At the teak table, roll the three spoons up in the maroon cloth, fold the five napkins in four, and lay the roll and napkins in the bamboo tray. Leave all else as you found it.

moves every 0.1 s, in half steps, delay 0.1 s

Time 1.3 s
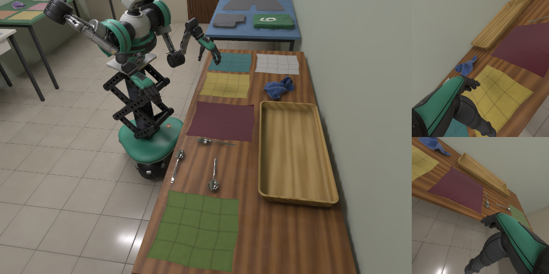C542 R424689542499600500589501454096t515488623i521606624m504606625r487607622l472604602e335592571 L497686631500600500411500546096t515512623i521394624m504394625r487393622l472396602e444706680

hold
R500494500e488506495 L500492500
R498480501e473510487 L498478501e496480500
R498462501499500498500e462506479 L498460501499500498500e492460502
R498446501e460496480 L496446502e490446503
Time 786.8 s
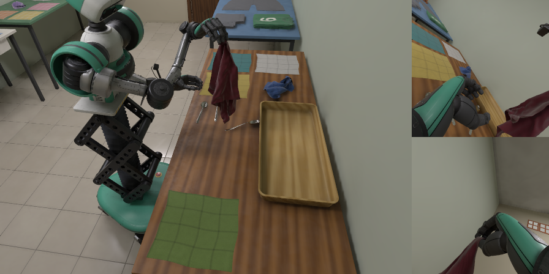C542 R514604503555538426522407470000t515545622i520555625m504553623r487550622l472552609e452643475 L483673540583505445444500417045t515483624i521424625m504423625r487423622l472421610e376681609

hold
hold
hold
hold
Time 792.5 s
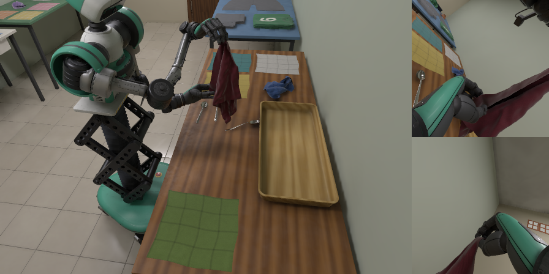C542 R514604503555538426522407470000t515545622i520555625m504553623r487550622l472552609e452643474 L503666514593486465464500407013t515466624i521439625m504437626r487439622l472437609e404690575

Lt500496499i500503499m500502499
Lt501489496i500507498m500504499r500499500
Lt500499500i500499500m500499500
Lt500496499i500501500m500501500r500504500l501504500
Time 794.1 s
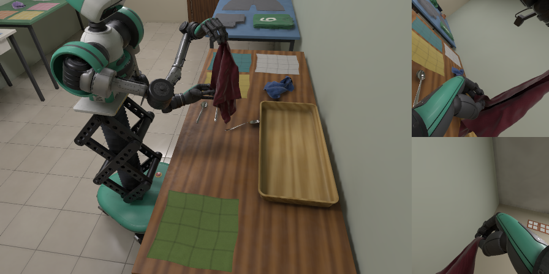C542 R514604503555538426522407470000t515545622i520555625m504553623r487550622l472552609e452643474 L503666514593486465464500407000t515453621i523442625m504445624r487447622l473445609e404690575

Lt503482491
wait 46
R499500498 L500498500e506500503
R498500496 L501498502504500500500e515500510
R498500492500496500500 L502496504507500501500e520500517
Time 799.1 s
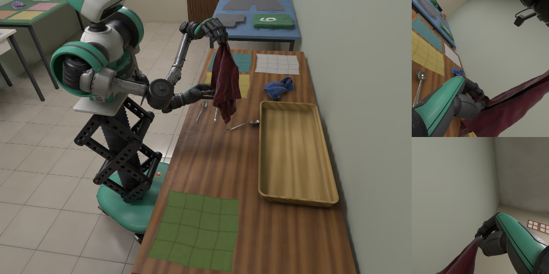C542 R514604502555538426522407470000t515545622i520555625m504553623r487550622l472552609e452643474 L503666514593486465465500407000t515453621i523442625m504445624r487447622l473445609e405690575

R497502490500494500500 L503494505511500499500e518500518
R498504488500492500500 L502492508515500499500
R496504484500492500500 L503490510518500500500
R495504482499490498500e488526477 L504490512520500499500
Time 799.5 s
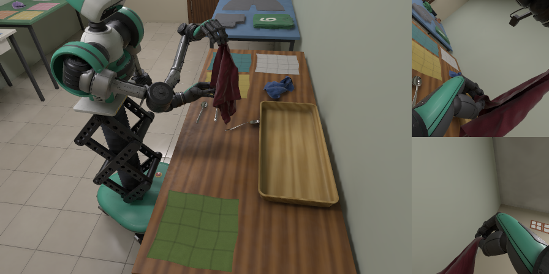C542 R514605500558538428524407471000t515545622i520555625m504553623r487550622l472552609e451644471 L503665516593489464464509407000t515453621i523442625m504445624r487447622l473445609e408690578

R496504479497490499500e483532477 L505488513521500498500
R498506479497488499500e481534476 L507488514526500498500
R496504475499488498500e481530472 L508486516527500500500
R494508476499486498500 L507486517529500499500
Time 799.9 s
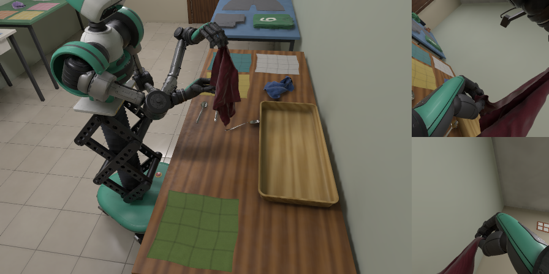C542 R513606497564536432525407474000t515545622i520555625m504553623r487550622l472552609e449650467 L505662518592494462465524410000t515453621i523442625m504445624r487447622l473445609e409690582

R493508474499486498500 L506484515529500499500
R494508476500486500500 L506484515529500496500l500501500e499500523
R496508475500486500500 L507482517530500498500
R496506475499486498500 L507484519530500498500
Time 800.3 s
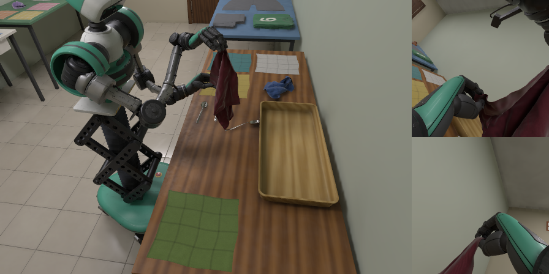C542 R512607492571536439527407476000t515545622i520554625m504553623r487550622l472552609e445655459 L506660521592501462465542416000t515453621i523442625m504445623r487447622l473445609e409690587

R494508476499484498500 L509482518530500498500
R495508478499484498500 L508482516529500499500
R495510478500486500500 L508480516528500497500
R497510481500488500500 L507482514526500498500
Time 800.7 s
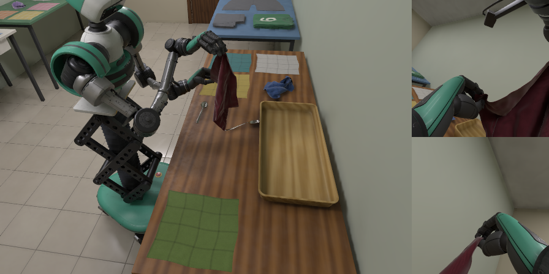C542 R512609488577535447528406480000t514545622i520554625m504553623r487550622l472552609e440658451 L508657525592508463465559427000t515453621i523442625m504446623r487447622l473446609e410689593

R496510484499488498500 L509484513526500498500
R497510486499488498500 L509482513524500499500
R497512486500486500500 L510480515524500499500
R500516487500486500500 L512478514526500498500
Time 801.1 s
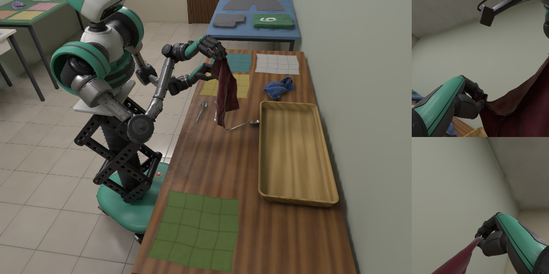C542 R511611485582534454529406483000t514545622i520554625m504553623r487550622l472552609e435660444 L510653528593513465466571438000t515452621i523442625m504445623r487447622l473446609e411688597

R500520487499486498500 L514476513529500499500e519488528
R502524486499486498500 L515474515529500499500
R502526486499484498500 L517472516529500499500
R502528486499484498500t504521490 L517472516530500498500r500501500
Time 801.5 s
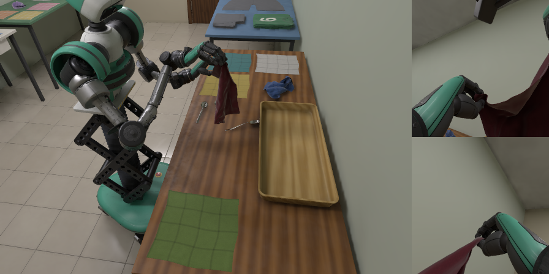C542 R512615482586533462530406487000t514545622i520554625m504553623r487550622l472552609e429661437 L512649531593519468467582453000t515452621i523442625m504445623r487447622l473446609e415686603

R500530487500484500500 L519470515530500498500
R502530486500484500500 L519470515530500498500
R503530485499484498500 L519470515530500498500
R504530487499484498500 L519468515529500499500
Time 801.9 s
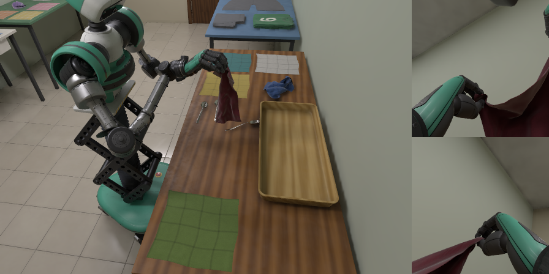C542 R512621480590533472531406490000t514546622i520554625m503553624r487550622l472552609e421661429 L516643534593524473468591472000t515452621i523442625m504445623r487448622l473446609e419683608

R502530487499486498500 L518470513527500500500
R503530489502486499500 L518472513526500498500
R503528489502488499500 L515474512524500499500
R503524489499488498500 L515476512521500498500
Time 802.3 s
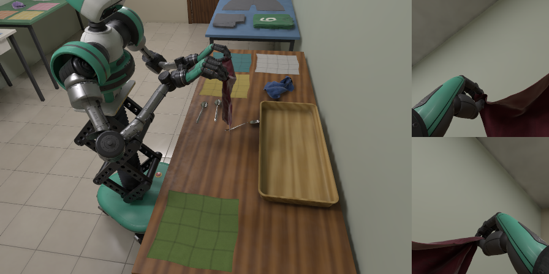C542 R513627478593532481531405493000t514546622i520554625m503553624r487550622l472552609e414660422 L520638537593528478469595490000t515452621i523442625m504445623r487448622l473446609e424679613

R503522492499490498500 L515478510520500499500
R501518493500492500500 L511482508515500499500
R502516495500494500500 L508486507513500500500
R502512495500494500500 L507490505509500500500
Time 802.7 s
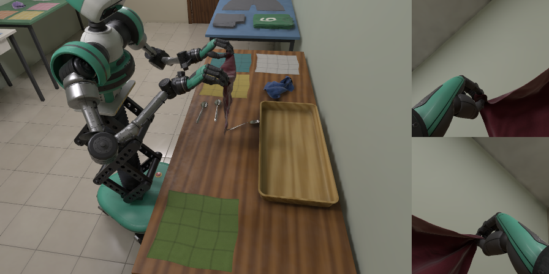C542 R513631477594531487531405495000t514546622i520554625m503553624r487550622l472552609e409659418 L523634539594530481470595502000t515452621i523442625m504445624r487448622l473446609e429675617

R501508497 L504492503506500499500
hold
L500498500
hold
